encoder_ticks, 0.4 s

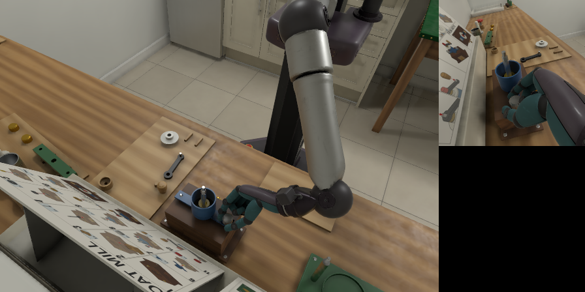R joints -13 85 31 48 93 -88 11, 703 98 106, 62 -33 -71, -47 -88 0, 5, tips 17 34 124, 16 65 127, 6 44 74, -10 40 66, -22 39 60. Torso joints 798. Base. Camera 1004 243 730, -58 -33 -74, -52 85 3
1895,3014,2402,2593,3107,1041,2178,5,17,34,124,16,65,127,6,44,74,-10,40,66,-22,39,60,798,0,0,2048

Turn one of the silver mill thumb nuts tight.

1915,2973,2405,2708,3108,1044,2248,6,16,32,124,15,60,124,6,44,74,-10,40,67,-22,39,60,798,0,0,2049
